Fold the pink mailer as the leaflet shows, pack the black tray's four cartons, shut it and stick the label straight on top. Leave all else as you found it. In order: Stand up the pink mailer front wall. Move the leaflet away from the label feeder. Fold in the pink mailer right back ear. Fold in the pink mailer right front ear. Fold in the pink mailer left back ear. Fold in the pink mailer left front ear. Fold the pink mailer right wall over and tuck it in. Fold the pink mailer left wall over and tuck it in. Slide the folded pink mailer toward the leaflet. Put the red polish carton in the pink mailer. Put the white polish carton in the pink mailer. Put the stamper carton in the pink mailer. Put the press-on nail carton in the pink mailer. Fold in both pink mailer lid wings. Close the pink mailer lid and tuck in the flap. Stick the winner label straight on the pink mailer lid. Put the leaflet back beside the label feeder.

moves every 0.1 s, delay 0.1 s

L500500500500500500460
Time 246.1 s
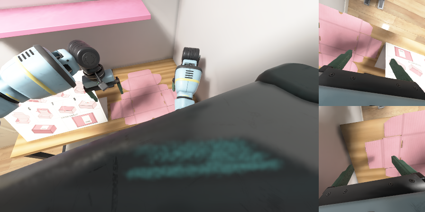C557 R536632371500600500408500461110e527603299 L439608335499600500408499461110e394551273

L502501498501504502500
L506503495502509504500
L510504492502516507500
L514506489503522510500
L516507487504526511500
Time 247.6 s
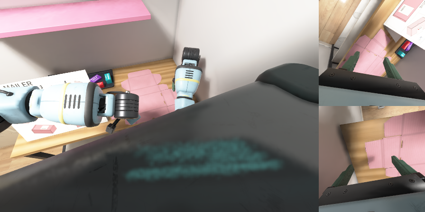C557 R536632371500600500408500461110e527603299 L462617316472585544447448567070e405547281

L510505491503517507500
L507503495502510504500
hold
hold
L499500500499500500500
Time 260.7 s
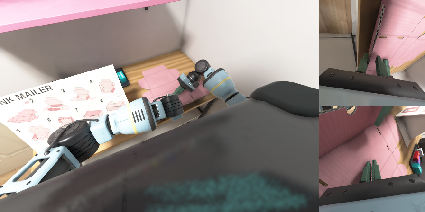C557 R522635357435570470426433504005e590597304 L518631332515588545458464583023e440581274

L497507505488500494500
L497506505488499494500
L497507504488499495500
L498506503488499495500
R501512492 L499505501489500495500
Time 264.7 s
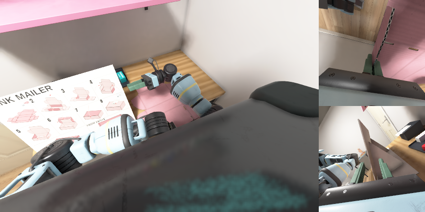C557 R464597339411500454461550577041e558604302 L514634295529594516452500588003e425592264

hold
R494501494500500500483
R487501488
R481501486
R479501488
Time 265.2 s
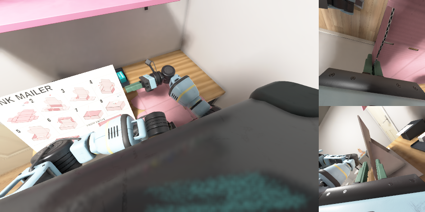C557 R459597336411500455461550577024e556606301 L514634295529594516452500588003e425592264

R478501488
R478500488
R480500490
R483500491
R490501495
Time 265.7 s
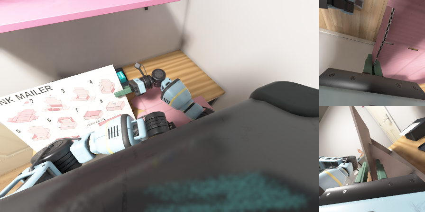C557 R448597329411500454460550577024e550606299 L514634295529594516452500588003e425592264

hold
hold
R500500500500500500476
R500500500
hold
hold
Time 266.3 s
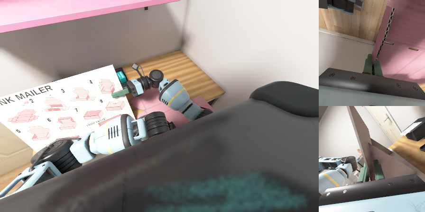C557 R447597329411500454460550577003e549606299 L514634295529594516452500588003e425592264

hold
hold
R500495501
R500489500
R500484500
R500484500
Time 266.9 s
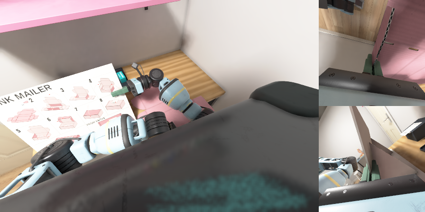C557 R447595329411502455461550577003e550605300 L514634295529594516452500588003e425592264

R500489500e502498503
R500495500499500503500
hold
hold
hold
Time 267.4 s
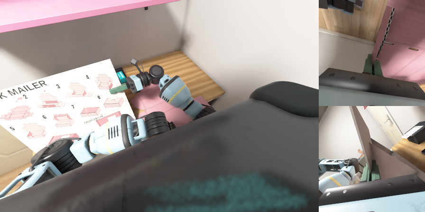C557 R447591329411500454461550577003e550605301 L514634295529594516452500588003e425592264

R503493501 L495501497
R507485502 L489501495
R511481504499500502500 L483501492499501499500
R514481505499501502500 L479501491
R520483508 L478501491
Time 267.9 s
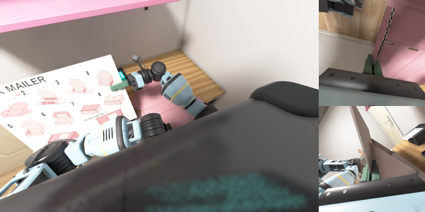C557 R451585330411500455461550577003e553604303 L509634293530594516453500588003e418592261

R526486511499502502500 L478501490500501500500
R532490514499503502500 L478502490
R535494515499503502500 L477502490
R537496516499503502500 L477501490499501500500
R537496516500503501500 L478501490
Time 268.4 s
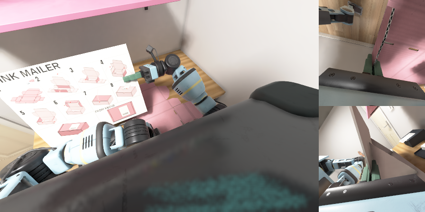C557 R468580337409500459464550579003e566604303 L496634287530594516454500589003e407591254

R538496516500504501500 L477502490500501500500
R537496516499504502500 L477501489e477494485
R534496515499503502500 L477501490e478493486
R532496514499503501500 L478501491499501499500
R525497511 L482502492
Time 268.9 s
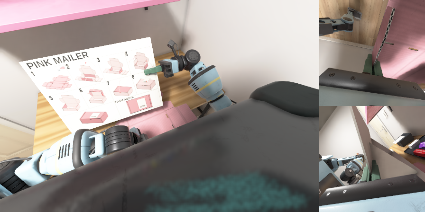C557 R488578346406500465469550581003e578602303 L484634282530594515456500590003e395588247

R518497508500502502500 L486501494
R509499504 L493501496
hold
hold
R499499500
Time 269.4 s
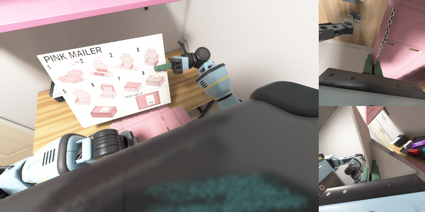C557 R495578349406500467471550582003e581601303 L479634280530594515457500590003e391587243

hold
hold
R505499503499503502500
R511499507499506502500
R518499511500509501500
R522498514500511501500
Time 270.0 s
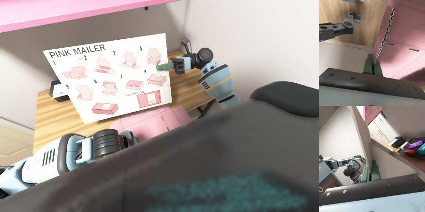C557 R499577352403500475479550584003e585602300 L479634280530594514457500590003e391587243

R525499515499513502500
R526500516499514502500
R526500515500514501500
R526499515500514501500
R526500514499513502500
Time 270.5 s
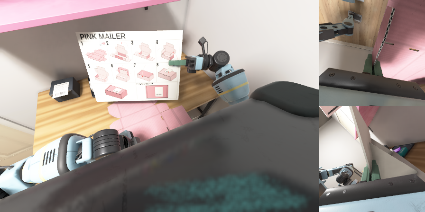C557 R513578361400500503503550587003e596603292 L479634280530594514457500590003e391587243

R525501513499513502500
R525501513500514502500
R525501512501514502500
R524501511500513502500
R524502511500514501500e507504484
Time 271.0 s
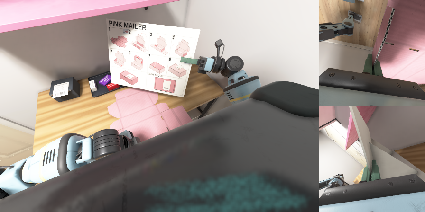C557 R528579368405500530526550582003e603604283 L479634280530594514457500590003e391587244

R524503511500514501500e506504483
R524503511500514502500e504504483
R524502510500513502500e503504484
R524504510501514501500e502505484 L500501500500500500500
R524505510501514501500e501505485
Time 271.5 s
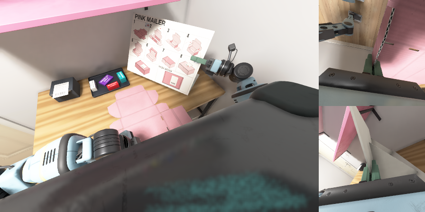C557 R541581374417501556548550572003e607606273 L479634280530594515457500590003e391587244

R523505510501513502500e500504486
R523506511500514502500e499504488
R521508512500514501500e497505489
R520509513501513501500e495506491
R519510513501513502500e492507493
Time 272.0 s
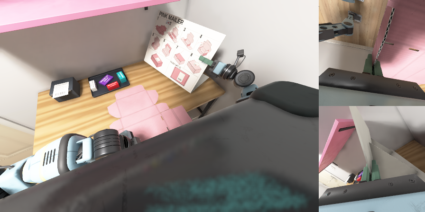C557 R554586381435501576566551555003e608607267 L479634280530594515457500590003e391587244

R518511513501513502500e488510494
R516510513501512501500e479514496
R511508511501509501500e476514498
R507505508502507501500e480510499
R504503504e489506499
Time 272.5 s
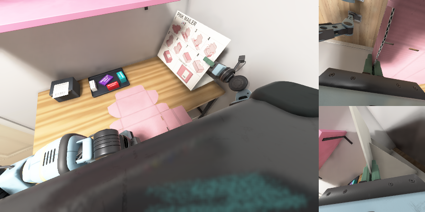C557 R562592387453501588576551540003e598613265 L479634280530594515457500590003e391587244

Re497502500
hold
hold
R499498500503500500500
hold
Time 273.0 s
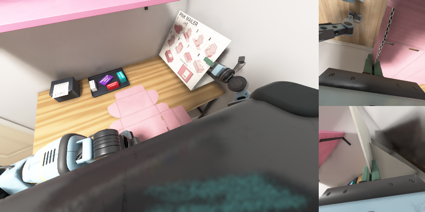C557 R563592387453500588577550540003e597614265 L479634280530594515457500590003e391587244

hold
hold
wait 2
R499498499502501501500
R499497500
R499497500
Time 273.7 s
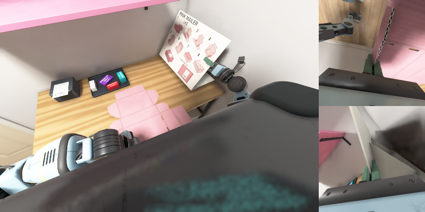C557 R562592387454500589577550540003e596614265 L479634280530594515457500590003e391587244

hold
hold
R500504500
R500510500e495502497
R500513500e491505497
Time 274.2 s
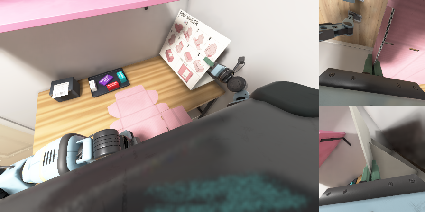C557 R563593387454500589577550540003e596614265 L479634280530594515457500590003e391587244

R499511500e491504497
R499506499e494503498
R500500499500500500527
hold
R499500500
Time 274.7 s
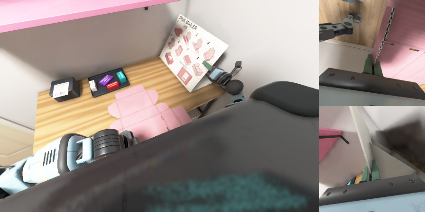C557 R563597387454500589577550539014e593616264 L479634280530594515457500590003e391587244

hold
hold
hold
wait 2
R500501500
hold
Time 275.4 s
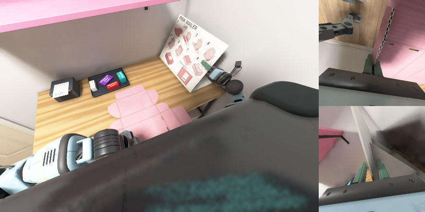C557 R562598387454500589577550540030e593616264 L479634280530594515457500590003e391587244

hold
hold
R505500490
R511500479
R516499470
R517499465500499499478
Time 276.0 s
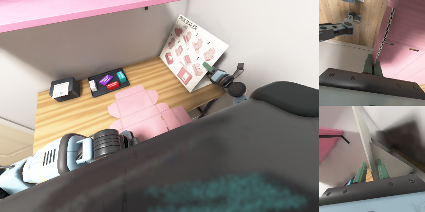C557 R566598381454500589577550540030e596615256 L479634280530594515457500590003e391587244

R510500462501496497500
R499501461502492495500
R480503465503486490500
R463504469504480485500
R456505471505477483500
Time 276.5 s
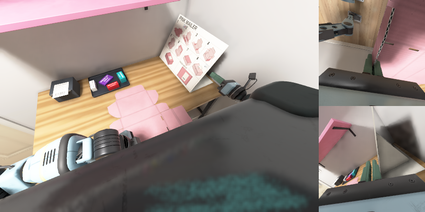C557 R564598361441504580575539554006e604611242 L479634280530594515457500590003e391587244

R456506473505477483500
R456508478505477483500
R458510485505476483500
R460512493505476482500
R462514500505476482500
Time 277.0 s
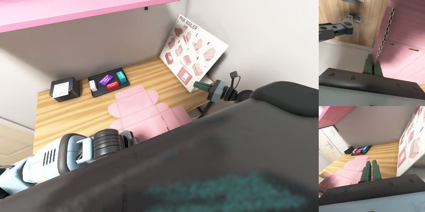C557 R539603349415521548551511585006e613606255 L479634280530594515457500590003e391587244

R464515505505477483500
R465516508505477482500e492490558
R465517509505477482500
R465516509505477482500
R465517510505477482500
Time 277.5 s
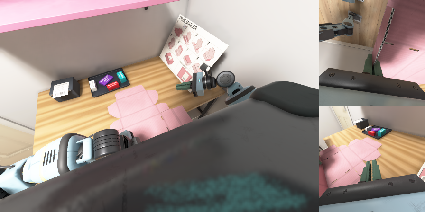C557 R519612352413548512508490599006e607600286 L479634280530594515457500590003e391587244

R466517512505477482500
R466519514505477482500
R466522517505477482500
R467525520505477483500
R470526522505479484500
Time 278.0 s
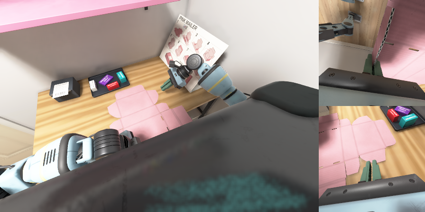C557 R500623360436575483460487591006e580592312 L479634280530594515457500590003e391587244

R476522519504483486500
R483516514503488490500
R491509508502493495500
R497503503501498498500
hold
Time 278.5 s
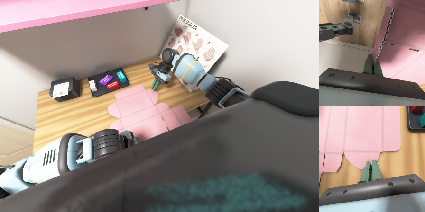C557 R490632367457586473436492577006e561584321 L479634280530594514457500590003e392587244

hold
hold
R499508500
R499514499
R499515499
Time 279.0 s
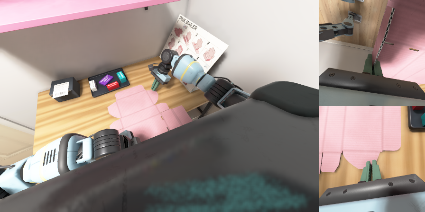C557 R490635367457586474437492577006e560585320 L479634280530594515457500590003e392587244

R500512500 L500499500
R500511500 L499489501
L498477503
R500511500 L496467508
L494462513
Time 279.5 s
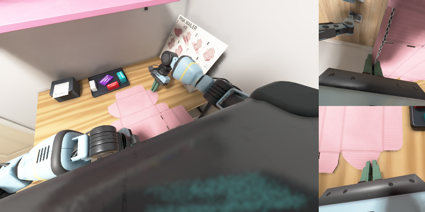C557 R490636368456586473437492577006e559585321 L478625281530594514457501590003e390584247

L491461520
L489464526
L487468533501499499500
L485473539500498499500
L483479543499498499500
